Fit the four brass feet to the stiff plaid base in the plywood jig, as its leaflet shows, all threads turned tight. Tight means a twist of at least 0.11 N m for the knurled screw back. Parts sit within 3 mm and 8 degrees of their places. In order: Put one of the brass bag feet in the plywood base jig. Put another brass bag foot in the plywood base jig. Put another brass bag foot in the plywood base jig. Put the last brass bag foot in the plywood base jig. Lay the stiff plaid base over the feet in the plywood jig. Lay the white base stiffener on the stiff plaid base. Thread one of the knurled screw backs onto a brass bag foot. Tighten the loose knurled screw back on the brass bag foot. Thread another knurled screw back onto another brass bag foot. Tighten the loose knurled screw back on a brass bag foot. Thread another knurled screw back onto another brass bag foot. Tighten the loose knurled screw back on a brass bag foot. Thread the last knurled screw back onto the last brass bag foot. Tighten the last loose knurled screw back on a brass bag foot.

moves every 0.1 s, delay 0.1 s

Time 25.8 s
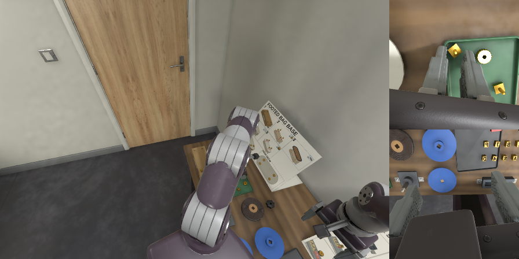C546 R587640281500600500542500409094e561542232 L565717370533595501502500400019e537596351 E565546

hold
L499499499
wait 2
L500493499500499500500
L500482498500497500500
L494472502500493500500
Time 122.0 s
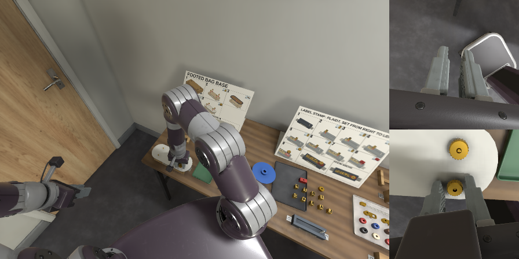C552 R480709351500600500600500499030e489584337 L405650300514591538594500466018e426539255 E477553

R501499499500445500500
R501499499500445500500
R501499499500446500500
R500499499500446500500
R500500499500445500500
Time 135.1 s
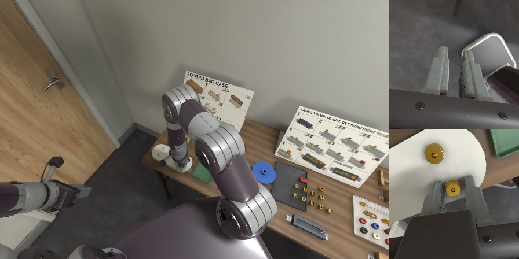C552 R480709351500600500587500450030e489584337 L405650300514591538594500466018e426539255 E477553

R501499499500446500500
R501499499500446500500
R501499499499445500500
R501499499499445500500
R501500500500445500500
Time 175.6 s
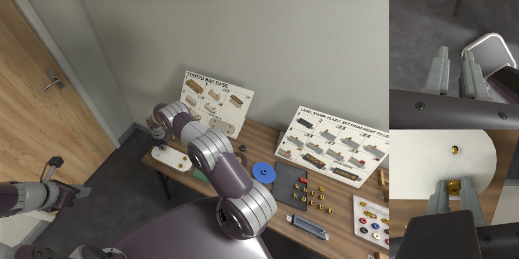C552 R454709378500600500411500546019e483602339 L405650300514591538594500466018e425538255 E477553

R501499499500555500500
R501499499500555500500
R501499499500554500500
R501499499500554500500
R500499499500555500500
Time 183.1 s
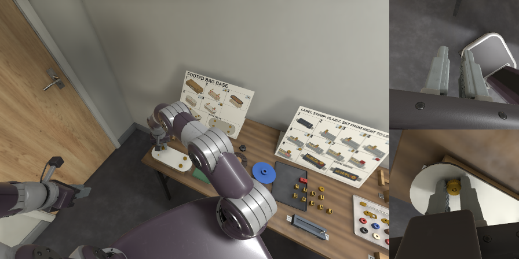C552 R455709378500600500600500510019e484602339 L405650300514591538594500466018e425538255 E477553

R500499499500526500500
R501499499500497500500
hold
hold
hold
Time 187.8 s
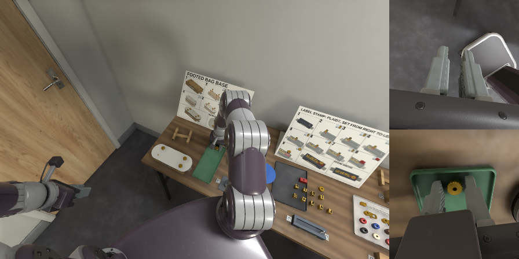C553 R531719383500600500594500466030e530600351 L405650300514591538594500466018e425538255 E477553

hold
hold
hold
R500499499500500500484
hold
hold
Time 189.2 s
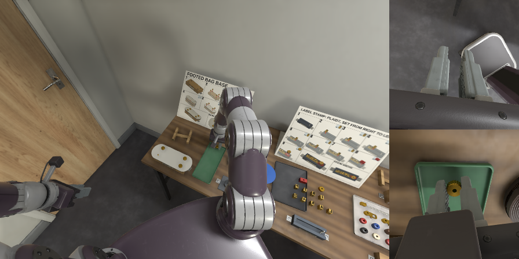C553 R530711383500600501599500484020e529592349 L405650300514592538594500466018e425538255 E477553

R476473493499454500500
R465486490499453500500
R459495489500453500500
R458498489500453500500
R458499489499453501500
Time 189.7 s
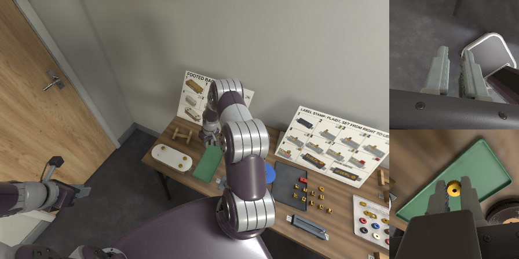C552 R512703378501600501576499565020e517585346 L405650300514592538594500466018e425538255 E477553

R458499488499453501500
R459499488500453501500
R459499489500453501500
R458499490500453501500
R458500490500453501500
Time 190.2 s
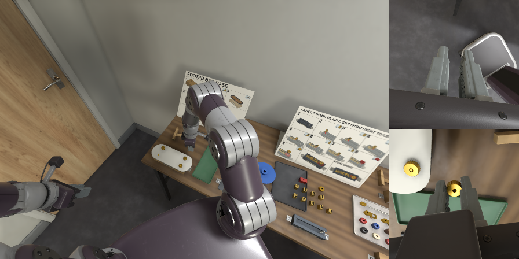C552 R490703373500600500497500600020e502585342 L405650300514592538594500466018e425538255 E477553

R458500489500454501500
R458499489500454501500
R459499489500453501500
R459499489500453501500
R458499490500454501500
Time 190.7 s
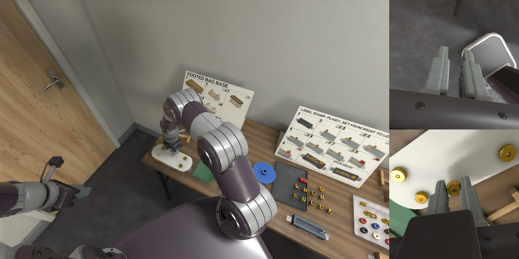C552 R467703368500600500421500561020e489588336 L405650300514591538594500466018e425538255 E477553

R459500490500455500500
R464501492500459501500
R471502493500466501500
R483503495500478501500
R494504498500488501500
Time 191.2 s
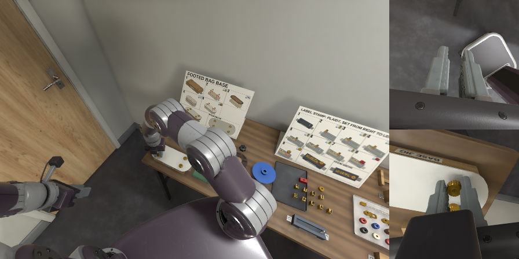C552 R450704364501600500400501499020e479593331 L405650300514591538594500466018e426538255 E477553

R499503500500495501500
hold
R501499499500500500500
hold
R501499500
R501499501
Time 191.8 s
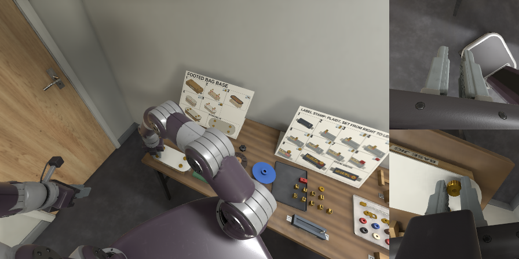C552 R449705364500600500400500494020e479594331 L405650300514591538594500466018e426538255 E477553

R501500502
R502501503
R502501504500499500500
R501501505500495500500
R501501505500491500500
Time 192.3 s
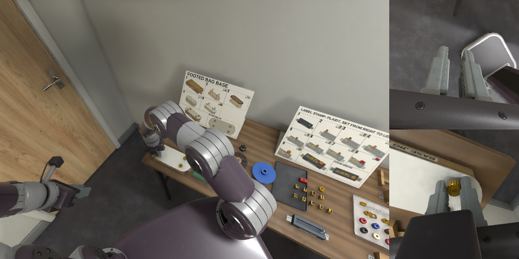C552 R449706365500600500400500492020e479596332 L405650300514591538594500466018e426538255 E477553

R501502504500487501500
R501503503500483501500
R501503501501482500500
R501504500501484500500
R501503499500488500500
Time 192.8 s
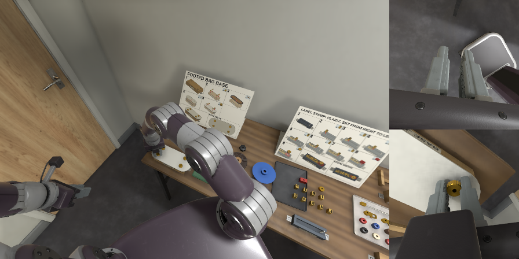C552 R449708367500600500406500465020e479598333 L405650300514591538594500466018e425538255 E477553

R501501499500492500500
R501501499500496500500
hold
hold
R501501499500523500500
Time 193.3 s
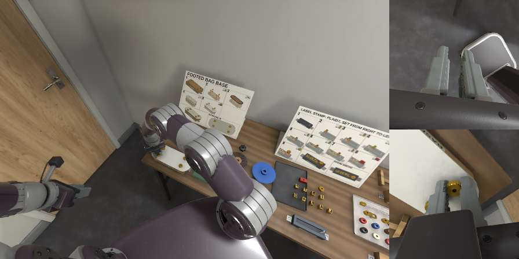C552 R449709367500600500410500456020e479599333 L405650300514591538594500466018e425538255 E477553

R501501499500546500500
R501501499500554500500
R501501499500555500500
R501501499500556500500
R501501499500556500500
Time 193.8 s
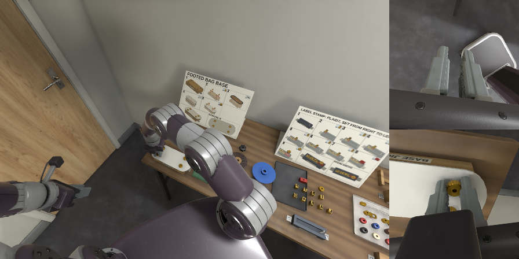C552 R449709368500600500407500537020e479599334 L405650300514591538594500466018e425538255 E477553

R501501499500556500500
R501501499500556500500
R501501499500556500500
R501501498500555500500
R501501498500555500500
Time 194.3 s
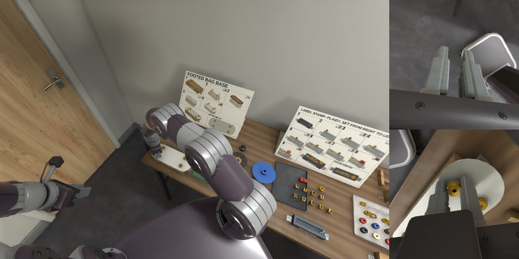C552 R449709368500600500484500599020e479598333 L405650300514591538594500466018e425538255 E477553

R501501498500556500500
R501501499500556500500
R501501499500556500500
R501501499500556501500
R501501499500555501500
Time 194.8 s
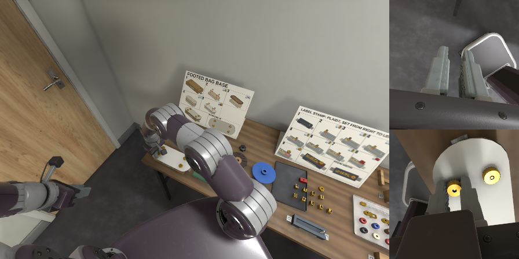C552 R449709367500600501576499565020e479598333 L405650300514591538594500466018e425538255 E477553

R501501499500555500500
R501501499500556500500
R501501499500556501500
R501501499500556501500
R501501499500556500500
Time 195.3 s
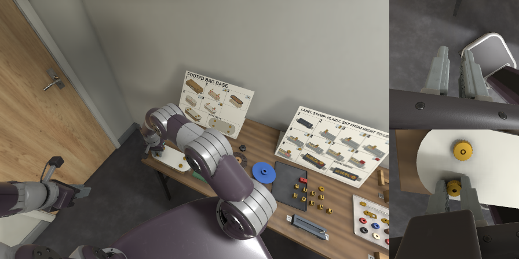C552 R449709367500600500595500468020e479599333 L405650300514591538594500466018e425538255 E477553

R501501499500555500500
R501501499500555500500
R501501499500556500500
R501501499501556500500
R501501499501556500500
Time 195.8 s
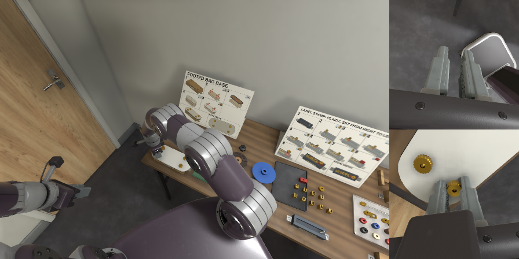C552 R449709367500600500522500402020e479599333 L405650300514591538594500466018e425538255 E477553

R501501499500556500500
R501501500500552500500
R501501500500533500500
hold
hold
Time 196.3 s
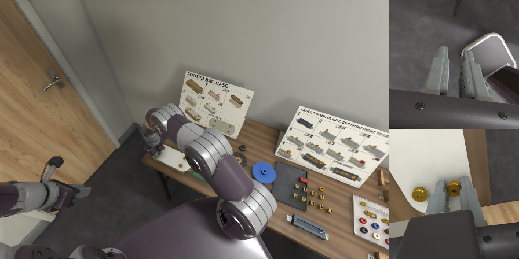C552 R449709367500600500445500416020e479599334 L405650300514591538594500466018e425538256 E477553

hold
R501499500
hold
hold
hold
R501500499500478500510
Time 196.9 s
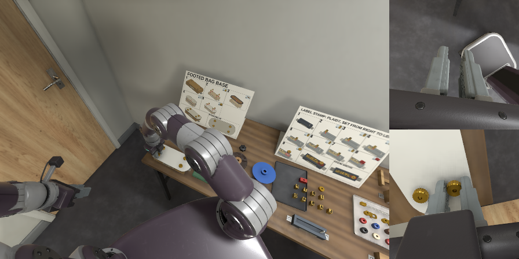C552 R449709367500600500445500416020e479599333 L405650300514591538594500466018e426538255 E477553

R501501499500455500500
R501501499500446501500
R501499500500445501500
R501499500500445500500
R501499499500445500500
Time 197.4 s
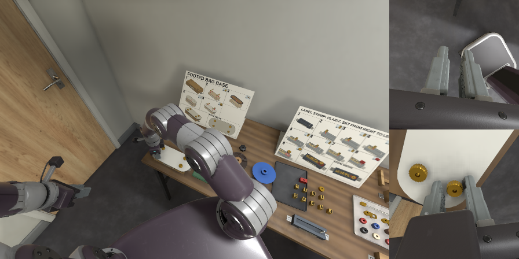C552 R449709367500600500536500407030e479599333 L405650300514591538594500466018e426538255 E477553

R501499499500446500500
R501499499499446500500
R501499499499445500500
R502498500500445501500
R502498500500445501500
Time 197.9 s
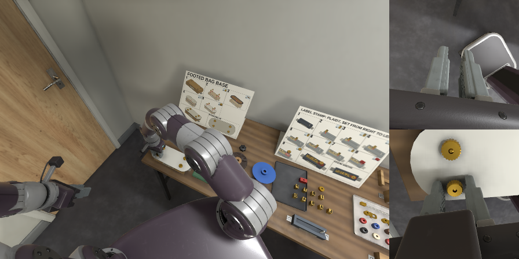C552 R449709367500600500598500482030e479599333 L405650300514591538594500466018e426538255 E477553

R501499499500446500500
R500499499500446500500
R501499499500445500500
R501499500500445500500
R501499500500445500500
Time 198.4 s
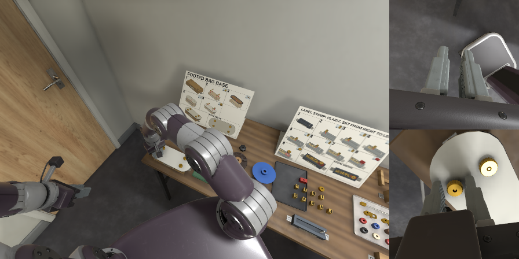C552 R449709367500600500566500575030e479598333 L405650300514591538594500466018e426538255 E477553

R501499499500445500500
R501498499500446500500
R501498499500446500500
R501499499500445500500
R501499499500445500500
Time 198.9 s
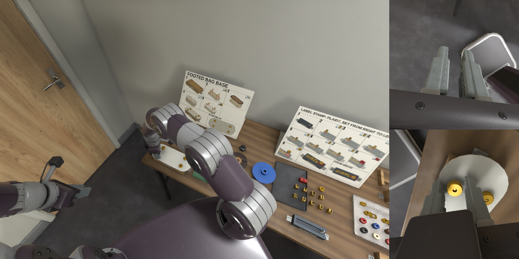C552 R449709367500600500470500595030e479598333 L405650300514591538594500466018e426538255 E477553

R501499500500445500500
R501499500500446500500
R501499499500446500500
R501498499500445500500
R501498500500445500500
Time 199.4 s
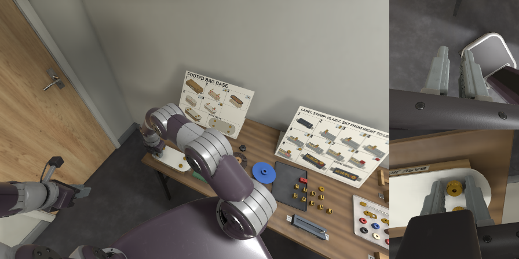C552 R449708367501600500403501523030e479598333 L405650300514591538594500466018e426538255 E477553

R501499500500446501500
R501499500499449501500
R502499499500468500500
R501499499500489500500
hold
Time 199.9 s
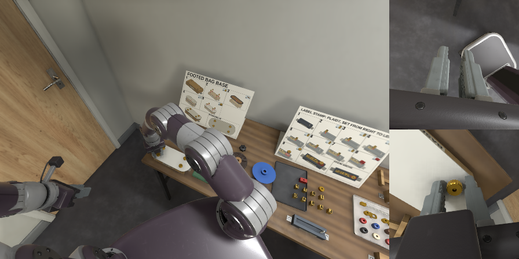C552 R449708367500600500411500455030e479598333 L405650300514591538594500466018e426538255 E477553

hold
R501499500500523500484
R501499500501546500500
R501500499501554500500
R501500499500555500500
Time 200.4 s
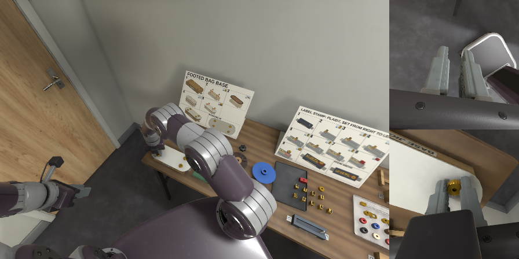C552 R449708367500600500400500507020e479598333 L405650300514591538594500466018e425538255 E477553

R501500499500555500500
R501500500500555500500
R501500500500555500500
R501500499500554500500
R501500499500554500500
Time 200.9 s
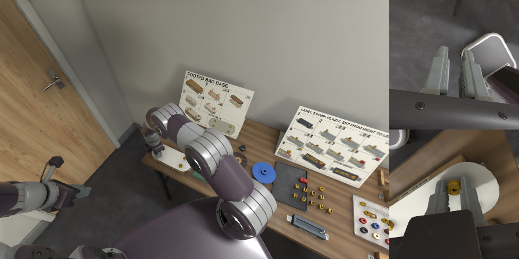C552 R449708367500600500455500589020e479598333 L405650300514591538594500466018e425538255 E477553

R501500500500555500500
R501500500500555500500
R501500500500555500500
R501500499500555500500
R501500499500554500500
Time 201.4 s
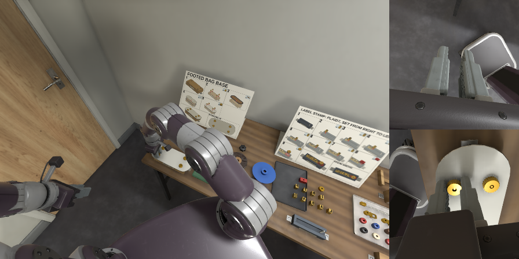C552 R449708367500600500554500584020e479598333 L405650300514591538594500466018e425538255 E477553

R501500499500554500500
R501500499500555500500
R501500499500555500500
R501500499500555500500
R501500499500555500500
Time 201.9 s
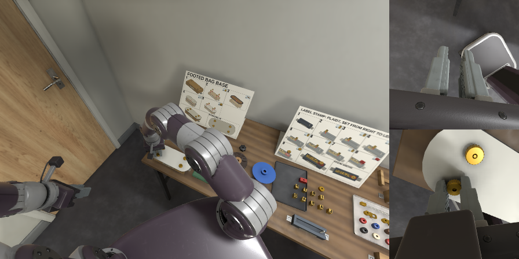C552 R449708367500600500600500498020e479598333 L405650300514591538594500466018e425538255 E477553

R501500499500554500500
R501500500500554500500
R501500500500555500500
R501500499501555500500
R501500499501555500500
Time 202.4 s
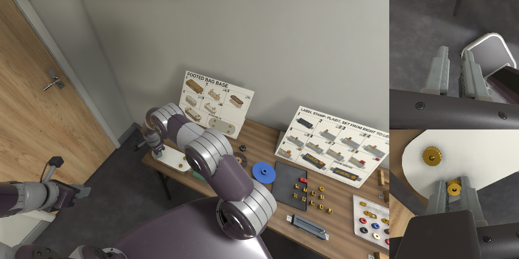C552 R449708367500600500550500413020e479598333 L405650300514591538594500466018e426538255 E477553

R501500499500555500500
R501500500500555500500
R501500499501554500500
R501500499501550500500
R501500499500532500500
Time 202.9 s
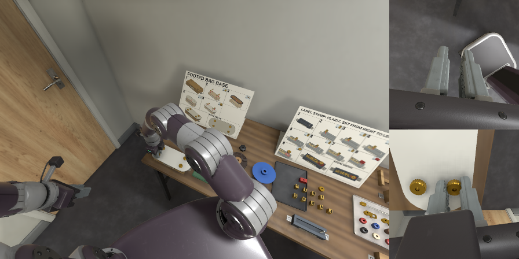C552 R449708367500600500454500411020e479598333 L405650300514591538594500466018e425538255 E477553

R501500500500512500500
hold
hold
R501500500500477500510
R501500500500454500500
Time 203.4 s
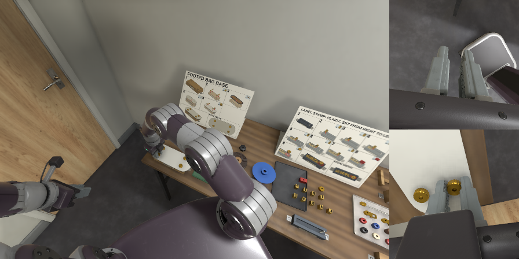C552 R449709367501600500455500411030e479599333 L405650300514591538594500466018e425538255 E477553

R500499500500445501500
R501499499500445501500
R501499499500445500500
R501499499500445500500
R501499499499445500500
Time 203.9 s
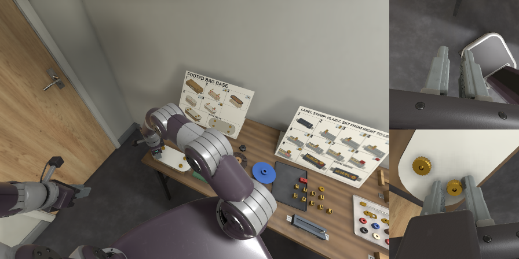C552 R449709367500600501554501416030e479598333 L405650300514591538594500466018e426538255 E477553

R501499500499446500500
R501499500500446500500
R501499499500445500500
R501499499500445500500
R501499500500445500500
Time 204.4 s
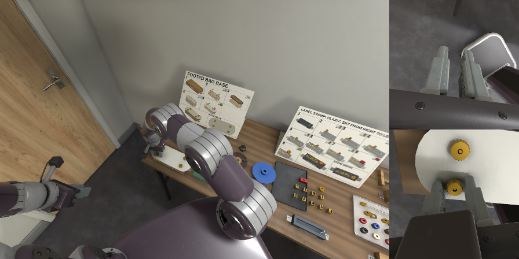C552 R449709367500600500600500503030e479598333 L405650300514591538594500466018e426538255 E477553

R501499500499446500500
R501499499499446500500
R501499499500445500500
R501499499500445501500
R501499499500445500500
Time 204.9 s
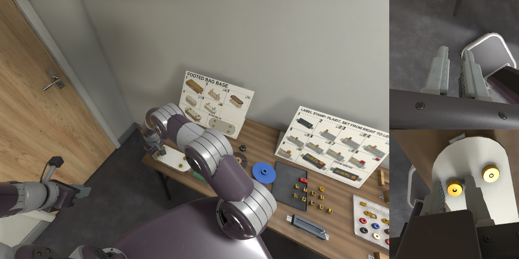C552 R449709367500600500549500587030e479598333 L405650300514591538594500466018e426538255 E477553

R501499500500446500500
R501499500500446500500
R501500499500445500500
R501500499500445500500
R501499499500446500500
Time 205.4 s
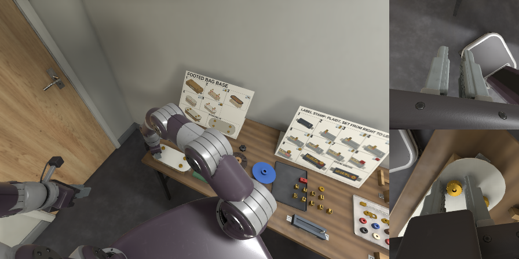C552 R449709367500600500451500587030e479599333 L405650300514591538594500466018e426538255 E477553

R501499500500446500500
R501499500500445500500
R501499500499445500500
R501499499499445501500
R501499499500446501500
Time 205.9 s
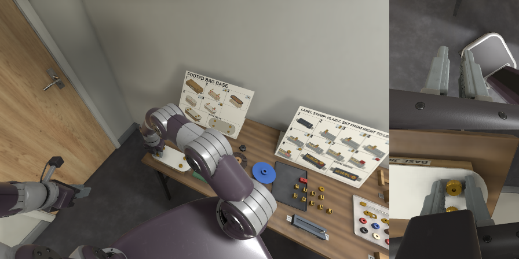C552 R449709367500600499400500503030e479599333 L405650300514591538594500466018e426538255 E477553

R501499499500449501500
R501499499500468500500
R501499500500489500500
R501499500
hold
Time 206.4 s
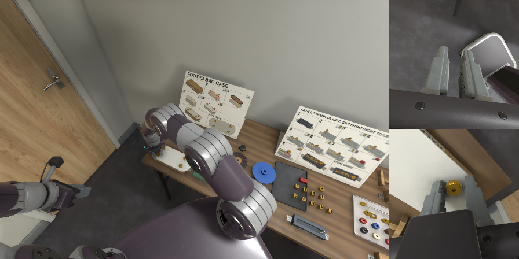C552 R449709367500600500411500455030e479599333 L405650300514591538594500466018e426538255 E477553

R501499499500504500484
R501499499500523500500
R501499500501543500500
R502499500501553500500
R502499500500555500500
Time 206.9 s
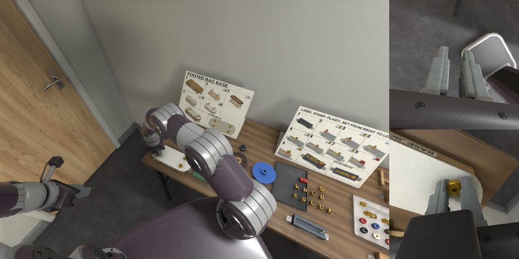C552 R449709367500600500400500507020e479598333 L405650300514591538594500466018e426538255 E477553

R502500500500555500500
R502500500500555500500
R502499499500554499500
R502499499500554499500
R502500499500555499500
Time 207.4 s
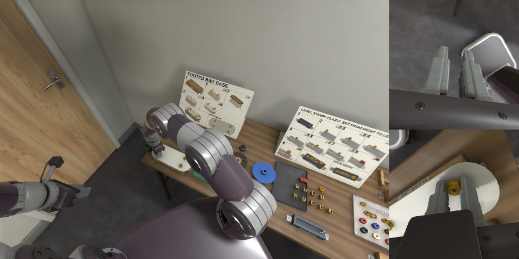C552 R449709367500600500455500589020e480598333 L405650300514591538594500466018e426538255 E477553

R502500499500555500500
R502500499500555500500
R502500499500555500500
R502500499500554499500
R502500499500554499500
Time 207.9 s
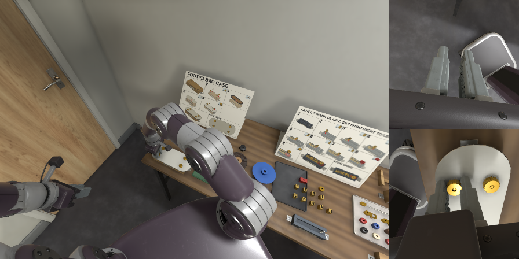C552 R449709367500600500553500585020e480598333 L405650300514591538594500466018e426538255 E477553

R502500499500555500500
R502500499500555500500
R501500499500555500500
R501500499500555500500
R501500499500554500500
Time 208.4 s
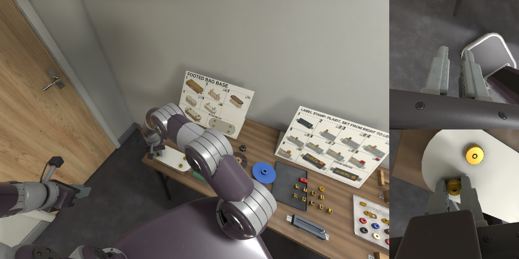C552 R449709367500600500600500498020e479598333 L405650300514591538594500466018e426538255 E477553

R501500499500554500500
R501500499501555500500
R501500499501555500500
R501500499500555500500
R501500499500555500500
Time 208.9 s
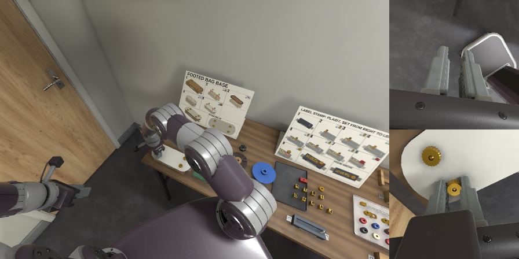C552 R449709367500600500550500413020e479599333 L405650300514591538594500466018e426538255 E477553

R501500499500555500500
R501500499501554500500
R501500499501554500500
R501500499500551500500
R501500499500532500500
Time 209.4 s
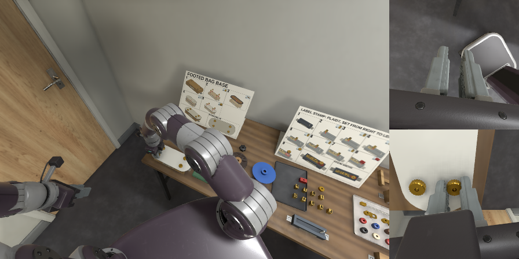C552 R449709367500600500454500411020e479599333 L405650300514591538594500466018e426538255 E477553

R501500499500512500500
hold
hold
R501500499500476500510
R501500499500453500500
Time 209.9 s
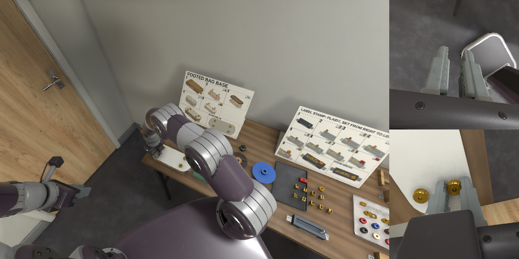C552 R449709367500600500456500410030e479599333 L405650300514591538594500466018e425538255 E477553

R501499500500445500500
R501499500500445500500
R501499500499445500500
R501499499499446500500
R501499500500446501500
